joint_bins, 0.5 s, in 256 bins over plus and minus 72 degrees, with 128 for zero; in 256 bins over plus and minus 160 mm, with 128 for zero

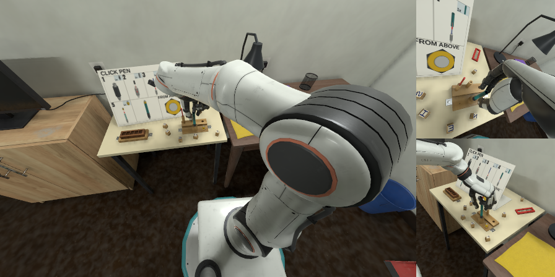R joints -32 0 109 -57 69 64, 558 188 124, 0 2 -100, 84 -54 -1, 25, tips 21 44 177, 34 89 178, 9 90 178, -14 57 93, -30 55 84. Torso joints 305. Base. Camera 16 152 605, 62 -5 -78, -7 -100 0

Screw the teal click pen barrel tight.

151 114 145 195 76 61 46 128 128 128 128 128 128 128 128 128 128 128 128 128 128 128 128 128 128 128
